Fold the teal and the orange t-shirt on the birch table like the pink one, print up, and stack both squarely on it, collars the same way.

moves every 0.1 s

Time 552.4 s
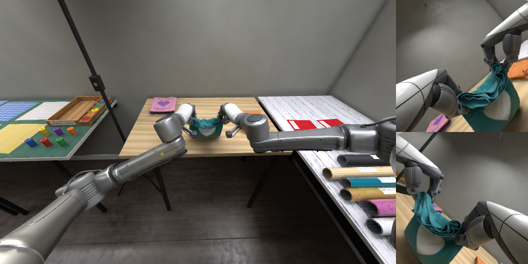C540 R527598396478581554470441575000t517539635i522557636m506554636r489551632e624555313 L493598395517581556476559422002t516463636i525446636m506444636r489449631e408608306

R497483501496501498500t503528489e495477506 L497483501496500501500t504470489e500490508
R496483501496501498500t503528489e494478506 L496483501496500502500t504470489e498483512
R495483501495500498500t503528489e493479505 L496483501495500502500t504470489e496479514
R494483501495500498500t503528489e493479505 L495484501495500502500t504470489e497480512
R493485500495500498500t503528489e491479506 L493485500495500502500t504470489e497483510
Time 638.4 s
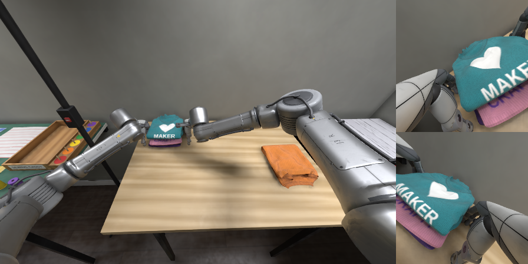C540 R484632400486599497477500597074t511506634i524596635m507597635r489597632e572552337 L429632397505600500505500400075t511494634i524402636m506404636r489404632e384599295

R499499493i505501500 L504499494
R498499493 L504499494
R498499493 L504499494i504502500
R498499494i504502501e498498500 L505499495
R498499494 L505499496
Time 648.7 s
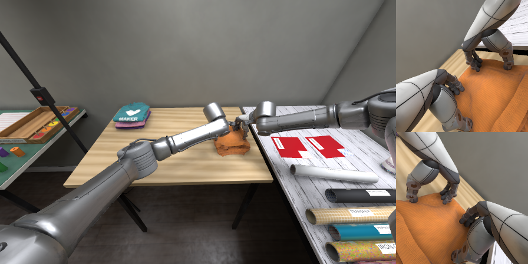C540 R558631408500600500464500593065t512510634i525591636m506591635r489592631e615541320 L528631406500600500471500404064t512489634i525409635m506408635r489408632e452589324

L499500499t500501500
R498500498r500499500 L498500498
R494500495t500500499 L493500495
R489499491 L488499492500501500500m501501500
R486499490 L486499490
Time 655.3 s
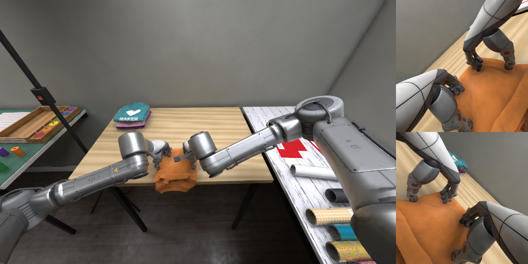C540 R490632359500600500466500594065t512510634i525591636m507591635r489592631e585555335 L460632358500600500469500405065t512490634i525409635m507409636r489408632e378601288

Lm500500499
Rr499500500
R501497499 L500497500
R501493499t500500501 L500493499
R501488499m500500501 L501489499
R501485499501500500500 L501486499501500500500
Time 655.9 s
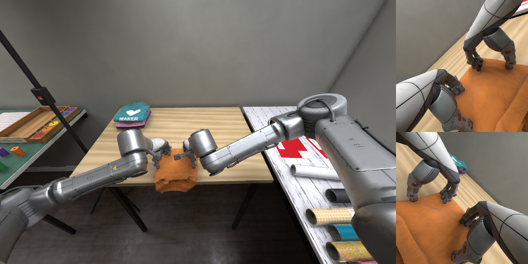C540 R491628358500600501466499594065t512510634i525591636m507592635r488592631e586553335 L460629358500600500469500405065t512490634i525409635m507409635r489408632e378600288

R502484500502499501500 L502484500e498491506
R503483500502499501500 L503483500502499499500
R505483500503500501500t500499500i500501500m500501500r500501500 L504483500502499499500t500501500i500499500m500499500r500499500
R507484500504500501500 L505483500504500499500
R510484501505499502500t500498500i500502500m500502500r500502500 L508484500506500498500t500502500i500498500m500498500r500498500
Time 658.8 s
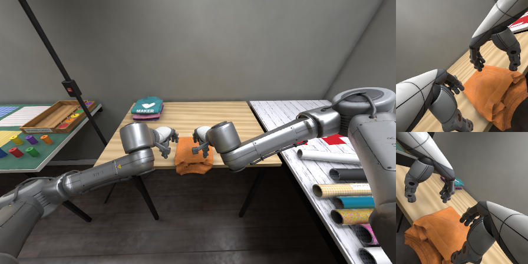C540 R503612362494598516465483592071t512508634i525595636m507594636r488595631e602546329 L470612361505598517472518406071t512492634i525406635m507406635r489405632e384600296

B461536499
B467531499
B475523500
B486513500
hold
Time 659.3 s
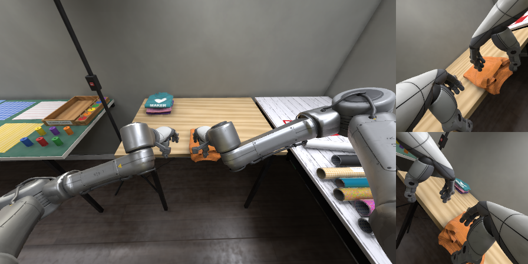C540 R503612363494598517465482592071t512508634i525595636m507594636r488595631e603546330 L471612362505598517472518406071t512492634i525406635m507406635r489405632e386600297

hold
hold
hold
hold
hold
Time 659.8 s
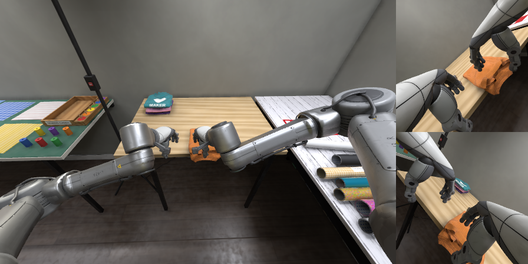C540 R502613362494598516465483592071t512508634i525595636m507594636r488595631e602546329 L470613361505598517472518406071t512492634i525406635m507406635r489405632e384600296

hold
hold
hold
hold
R503500498502500501500t500499500m500501500r500501500 L503500498502500499500t500501500i500499500m500499501r500499500
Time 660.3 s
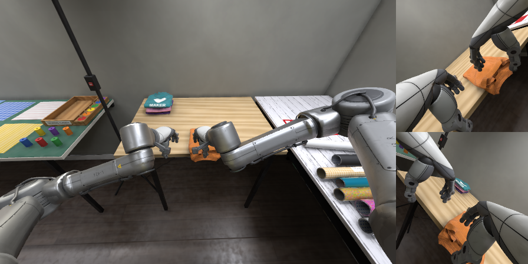C540 R502613362494598516465483592071t512508634i525595636m507594636r488595631e602546329 L470613361505598517472518406071t512492634i525406635m507406635r489405632e384600296

R506500497505500502500t500498500i500501500m500502500r500502500 L507500497505500499500t500502500m500498501
R508501496506500502500 L509501496506500499500i500499500r500499500
R507502496506500502500t500498500i500502500r501502500 L509502495506500498500t500502500i500498500m500499500r500498500
R507503496506500502500 L508503495506500498500
R508503496506500502500t500498500i500502500m500502500 L508503496507500498500m500498500
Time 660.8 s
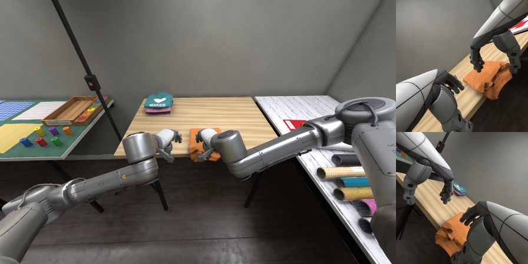C540 R506614361490596526466472590075t511506634i525596636m507596636r489597631e606552326 L474614360508596527472528408075t511495634i525403635m507404636r489403632e386605293

R510504496507500503500r500501500 L510504496507500497500t500501500i500499500r500499500
R511505495508499503500t500498500i500502500m500502500r500502500 L510505495507500497500t500502500i500498500m500498500r500498500
R511506494508499503500 L511506495508500498500
R511507495508500503500t500498500i500502500m500502500r500502500e514517489 L511506495509500497500t500502500i500498500m500498500r500498500
R513508496509500504500e513516488 L511507495510500497500
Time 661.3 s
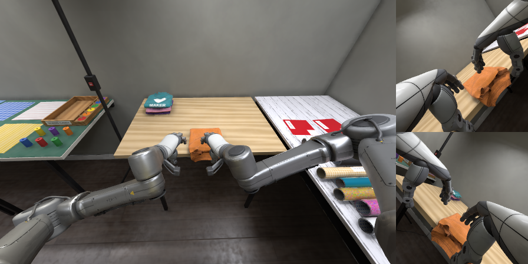C540 R512616359485591540467457584080t511503634i525599636m507599636r489599631e614561321 L480616358512591541474542413079t511497634i525401635m507401636r488400632e390614287

R514509495510500504500t500498500i500502500m500502500r500502500 L511509495511500497500t500502500i500498500m500498500r500498500
R516512495511500504500 L513512495511500496500
R519514495512500505500t500498500i500502500m500502500r500502500 L514515495512500496500t500502500i500498500m500498500r500498500
R520518495512500505500 L514518495513500496500e510522473
R522521495512500504500t500498500i500502500m500502500r500502500 L514520494513500496500t500502500i500498500m500498500r500498500
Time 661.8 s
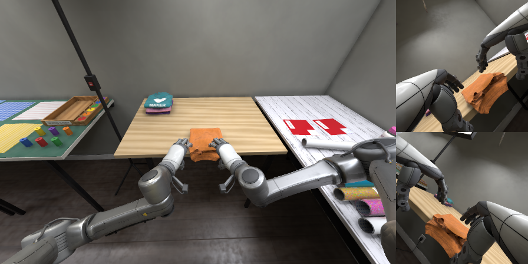C540 R521623358477578558472438573085t510501634i525602636m507602636r489602631e623573311 L487623357517578559478562425084t510499634i525398636m507399636r488398632e396626275

R520521496512500504500e512519481 L512520495512500496500
R517519496512500505500t500498500m500502500r500502500e508518484 L510519495512501496500t500502500m500498500r500498500
R512516497512500505500e504518488 L507516496512501496500i500499500
R508512498511500504500 L504513498511500496500
R503507500507500502500 L502509500507500497500
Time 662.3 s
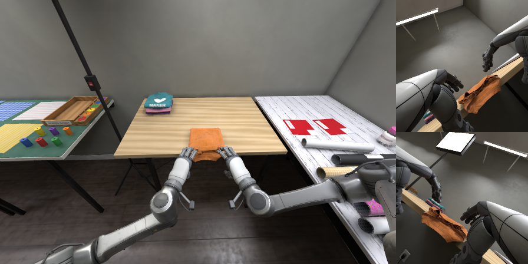C540 R529632357471561574478421557089t510498634i525603636m507604636r489604631e627583303 L493632356522562575482579441089t510502634i525396636m507396636r488396632e402636261

R500504503 L500505504
R499502507501500501500 L499502508501500499500
R499501510 L499501510
R499501512 L499501511501500500500
R499500513501500500500 L499500512502500500500
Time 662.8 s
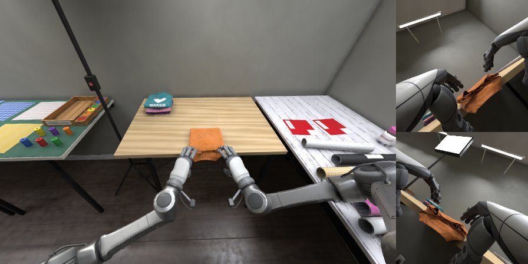C540 R529634362471559575479419555089t510498634i525603636m507604636r489604631e625585303 L493634360523559577483581443089t510502634i525396636m507396636r488396632e403636262

R499500513e495498506 L499500513
R499500513501500500500e495496507 L499500513
R499499512 L499499513
R499499511 L499499511501500499500
R499499507 L499499506
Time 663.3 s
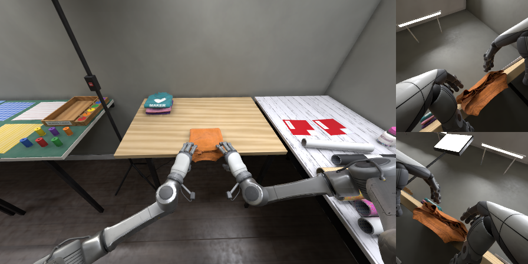C540 R528635369470558576479418554089t510498634i525603636m507604636r489604631e623584306 L493634368523557578484582445089t510502634i525396636m507396636r488396632e405635266

hold
hold
L500499499
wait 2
R499499499
R498499499
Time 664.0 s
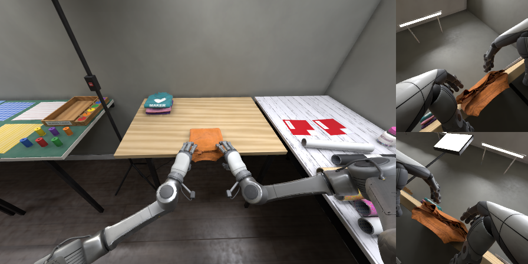C540 R528635370470558576479418554089t510498634i525603636m507604636r489604631e623584306 L492635368524557579484582445089t510502634i525396636m507396636r488396632e405635266

hold
hold
hold
R500500503 L499499503e498497507
R500500507 L499500507e499497509
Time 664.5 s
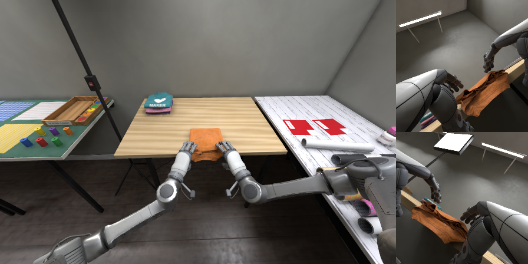C540 R528635371470558576479418554089t510498634i525603636m507604636r489604631e623584306 L492634370523557579484582445089t510502634i525396636m507396636r488396632e404635267

R499500509 L499501509
R499501509 L499501509
R499503509 L499502509
R499503508 L500503508
R499505507 L500505507
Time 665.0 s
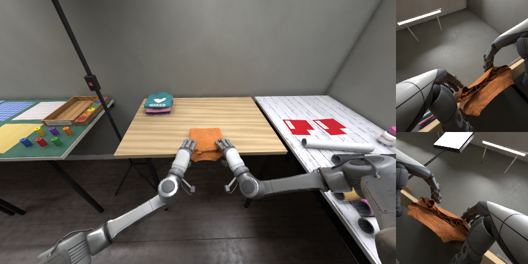C540 R528636376470558576479418554089t510498634i525603636m507604636r489604631e621584308 L492636374523557579484582445089t510502634i525396636m507396636r488396632e406634270

R499506505e494502504 L499507506
R500508504e494503504 L499508504
R500508503e495505502 L499508502
R500508501e496505501 L500508501
R499506499 L500506500
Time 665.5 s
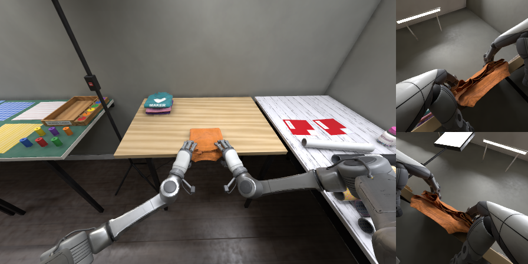C540 R528641378470558576479418554089t510498634i525603636m507604636r489604631e619586309 L492641377524557579484582445089t510502634i525396636m507396636r488396632e407634271

R499504499 L499504499
R500503499 L499503499
R500502499 L500503499
R499502499501500500500 L500502499
R499501498m499499500 L500501498
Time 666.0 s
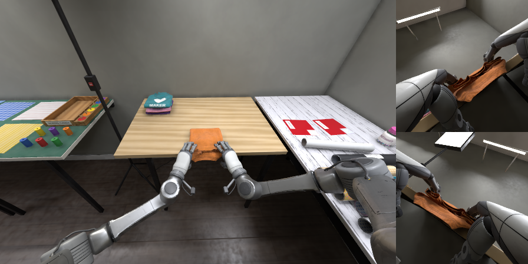C540 R528643378470557577479418553090t510498634i525604636m507605636r489604631e618588309 L492643377524557579484582445090t510502634i525396635m507396636r488396632e407634270

R500500497501500501500 L500500498501500500500
R500500497502500501500 L500500497502500500500m500501499
R500500497 L500500497502501499500i499501500
R499501497502500500500 L500500497502501499500
R499501496503500501500i500500499 L500500496503500499500m499501500
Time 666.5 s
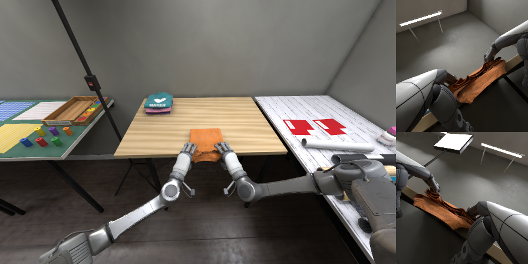C540 R528643377470554579480416550090t510498634i525604636m506604636r489605631e618589308 L492643376525554580485584448090t510502634i524396635m507396635r488396632e407635270

R499501495503500501500m500498499 L500501495503500499500
R499500495503500501500i500499500 L500501495503500499500
R499500496503500501500 L500500496503500499500m500502500
R500501496503500501500 L500500496503500499500
R500501495503500501500 L500501496503500499500i501501500m500502501
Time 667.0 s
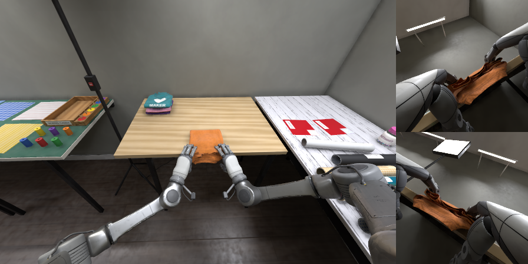C540 R528644375468549582482413545090t510498634i525604635m506604635r489605631e617592307 L493644374525549584486587453089t510502634i524396635m506396635r488396632e406635269

R500500495503500501500m501499501 L500501495503500499500
R499500496503500501500 L500500496503500499500m501501501
R499500496503500501500 L500500496503500499500
R499501497502500501500i499498500 L500500497
R499501497502500501500m500499500 L499501497502500500500
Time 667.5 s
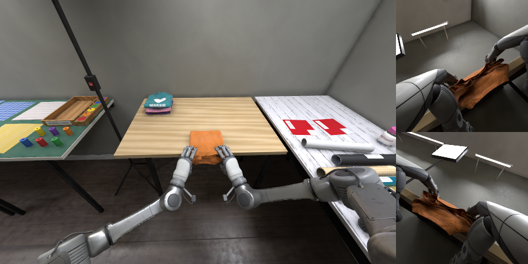C540 R527644374467544584484410541090t510498634i524604635m507604635r489605631e616595306 L493644372526544586488590458089t510502634i525397635m507396636r488396632e406634269

R499500497 L500501497502500500500m500501499
R500500497501500500500 L500500497502500499500
R500500498501500500500i500499501
Rm499499500
Ri501499501
Li499500500
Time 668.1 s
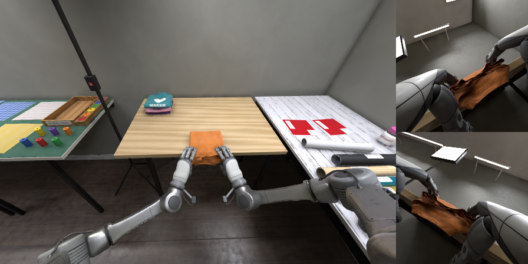C540 R527644373467542585485409539090t510498634i524604636m506604635r489605631e616596305 L493644371526542587488591460089t510502634i525397635m507397635r488396632e406634269

R500499499
Ri500498500m500498500
Li500501501
Lm499501501
hold
Ri500499500
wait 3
R499496500i500499500e499496504 L500496500i500500499m500500499
